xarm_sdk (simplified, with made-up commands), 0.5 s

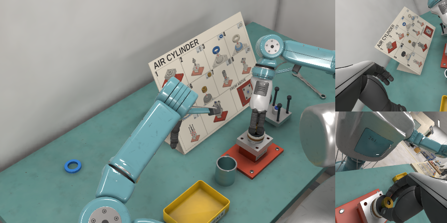R 515 -100 125, 0 -1 -100, -62 78 -1, 24, tips 14 28 124, 23 67 125, 6 67 125. L 526 191 231, 0 0 -100, -96 28 0, 63, tips 15 -8 125, 21 -86 126, 4 -86 126. Base. Camera -159 617 1005, 64 -39 -66, -52 -85 0
right.set_servo_cartesian([515.2, -99.8, 125.0, -179.7, -0.1, -141.5])
right.set_gripper_position(212)
right.move_thumb(14.5, 27.7, 124.2)
right.move_index(23.4, 66.7, 125.1)
right.move_middle(6.5, 66.7, 124.9)
left.set_servo_cartesian([526.0, 190.9, 230.9, -179.9, -0.1, -106.0])
left.set_gripper_position(561)
left.move_thumb(14.7, -7.7, 124.8)
left.move_index(21.1, -86.1, 125.8)
left.move_middle(4.2, -86.0, 125.7)
base.move(0.0, 0.0, 0.0)

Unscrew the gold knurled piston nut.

right.set_servo_cartesian([514.3, -100.3, 125.3, -179.9, 0.4, -204.8])
right.set_gripper_position(282)
right.move_thumb(15.4, 22.7, 124.3)
right.move_index(23.4, 70.7, 125.1)
right.move_middle(6.5, 70.7, 124.9)
left.set_servo_cartesian([525.8, 190.7, 231.0, -179.9, -0.1, -106.0])
left.set_gripper_position(563)
left.move_thumb(14.8, -7.3, 124.8)
left.move_index(21.0, -86.3, 125.8)
left.move_middle(4.2, -85.1, 125.1)
base.move(0.0, 0.1, 0.0)
